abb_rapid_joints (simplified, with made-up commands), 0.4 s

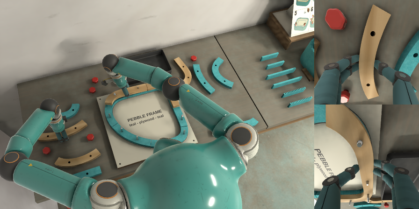R joints 96 7 -75 28 -103 93 -134, 581 -26 67, -3 -23 -97, 100 -9 -1, 30, tips 0 -25 146, 12 22 146, -12 22 147. L joints 78 66 -81 87 -91 70 34, 505 317 19, 0 0 -100, 100 -7 0, 29, tips 0 24 145, 12 -23 146, -12 -23 147. Torso joints 472. Base. Camera -213 230 1325, 45 -24 -86, -42 -91 4
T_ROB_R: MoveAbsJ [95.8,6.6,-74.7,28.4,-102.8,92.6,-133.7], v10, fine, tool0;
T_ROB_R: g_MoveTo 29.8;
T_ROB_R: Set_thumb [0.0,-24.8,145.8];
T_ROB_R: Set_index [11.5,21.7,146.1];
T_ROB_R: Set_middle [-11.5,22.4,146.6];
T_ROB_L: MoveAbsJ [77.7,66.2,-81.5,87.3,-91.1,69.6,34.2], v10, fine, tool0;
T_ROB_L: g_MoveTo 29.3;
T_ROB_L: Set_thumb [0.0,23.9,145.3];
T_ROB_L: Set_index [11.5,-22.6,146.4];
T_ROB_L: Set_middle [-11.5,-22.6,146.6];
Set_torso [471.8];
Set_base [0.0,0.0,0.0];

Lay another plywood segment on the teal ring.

T_ROB_R: MoveAbsJ [95.9,5.9,-74.8,27.1,-102.8,92.6,-134.2], v20, fine, tool0;
T_ROB_R: g_MoveTo 31.0;
T_ROB_R: Set_thumb [0.0,-26.3,145.8];
T_ROB_R: Set_index [11.5,23.3,146.1];
T_ROB_R: Set_middle [-11.5,23.8,146.5];
T_ROB_L: MoveAbsJ [77.7,66.2,-81.5,87.2,-91.1,69.6,34.2], v10, fine, tool0;
T_ROB_L: g_MoveTo 14.8;
T_ROB_L: Set_thumb [0.0,11.5,141.0];
T_ROB_L: Set_index [11.5,-11.9,143.4];
T_ROB_L: Set_middle [-11.5,-11.9,143.6];
Set_base [-0.1,-0.1,0.0];
